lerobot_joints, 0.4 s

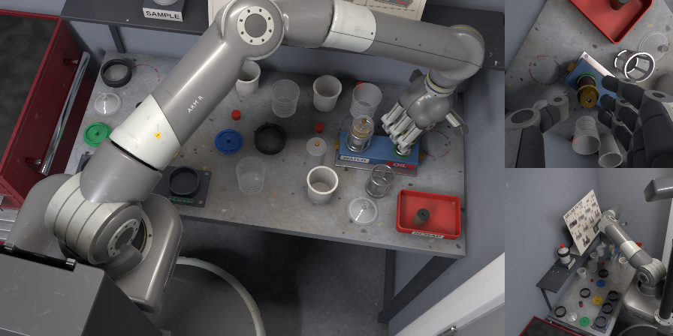R joints 22 70 -57 66 29 89 126, 505 -516 127, -3 5 -100, -67 74 6, 34, tips 0 -30 175, 30 27 178, 0 27 178, -30 26 178. Torso joints 857. Base. Camera -183 -330 1199, 43 12 -90, 24 -97 -1
{"j1.pos": 21.9, "j2.pos": 69.5, "j3.pos": -57.4, "j4.pos": 65.9, "j5.pos": 29.0, "j6.pos": 88.9, "j7.pos": 126.1, "grip.pos": 22, "thumb_x.pos": 0.0, "thumb_y.pos": -29.6, "thumb_z.pos": 175.4, "index_x.pos": 30.3, "index_y.pos": 26.6, "index_z.pos": 178.1, "middle_x.pos": 0.0, "middle_y.pos": 27.4, "middle_z.pos": 177.9, "ring_x.pos": -30.3, "ring_y.pos": 26.2, "ring_z.pos": 177.6, "t1.pos": 856.8, "forward.pos": 0.0, "left.pos": 0.0, "turn_left.pos": 0.0}

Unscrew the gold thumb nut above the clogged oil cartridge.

{"j1.pos": 19.1, "j2.pos": 73.8, "j3.pos": -66.7, "j4.pos": 68.4, "j5.pos": 38.9, "j6.pos": 93.9, "j7.pos": 167.1, "grip.pos": 9, "thumb_x.pos": 0.0, "thumb_y.pos": -18.6, "thumb_z.pos": 175.4, "index_x.pos": 30.3, "index_y.pos": 15.5, "index_z.pos": 178.1, "middle_x.pos": 0.0, "middle_y.pos": 15.4, "middle_z.pos": 177.9, "ring_x.pos": -30.3, "ring_y.pos": 15.2, "ring_z.pos": 177.6, "t1.pos": 856.8, "forward.pos": 0.1, "left.pos": 0.0, "turn_left.pos": 0.0}
